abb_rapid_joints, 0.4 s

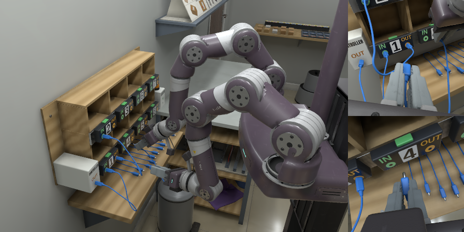R joints -5 39 53 85 27 -43 5, 515 -222 169, 66 -25 -70, -43 -90 -8, 12. L joints -33 62 52 85 1 -101 157, 428 -46 189, 84 -52 -16, -54 -75 -39, 12. Torso joints 949. Base. Camera 325 837 902, 4 -87 -48, -100 -7 3
T_ROB_R: MoveAbsJ [-4.7,39.2,52.6,85.4,27.0,-42.9,4.9], vmax, fine, tool0;
T_ROB_R: g_MoveTo 11.6;
T_ROB_L: MoveAbsJ [-33.3,61.8,52.1,85.5,1.4,-100.5,157.1], vmax, fine, tool0;
T_ROB_L: g_MoveTo 11.8;
Set_torso [949.1];
Set_base [0.0,0.0,0.0];

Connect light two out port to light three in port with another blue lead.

T_ROB_R: MoveAbsJ [4.8,18.4,51.2,97.3,-2.4,-30.0,26.1], vmax, fine, tool0;
T_ROB_R: g_MoveTo 0.5;
T_ROB_L: MoveAbsJ [-53.6,46.7,48.1,94.7,33.8,-90.0,154.0], vmax, fine, tool0;
T_ROB_L: g_MoveTo 0.0;
Set_base [-0.1,0.0,0.0];
